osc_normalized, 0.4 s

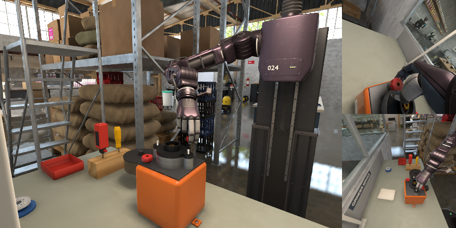R 463 -166 241, 1 0 -100, 77 64 1, 25, tips 12 21 104, 20 59 106, 5 58 105, -8 35 47, -18 35 43. Base. Camera 907 103 409, -77 -61 -18, -62 79 0

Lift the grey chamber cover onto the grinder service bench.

[-0.121, 0.002, -0.275, 0.005, 0.001, 0.125, 0.74, 0.000, 0.000, 0.000, 0.000, 0.000, 0.000, 0.000, 0.000, 0.000, 0.000, 0.000, 0.000, 0.000, 0.000, 0.000, 0.000, 0.000, 0.000]
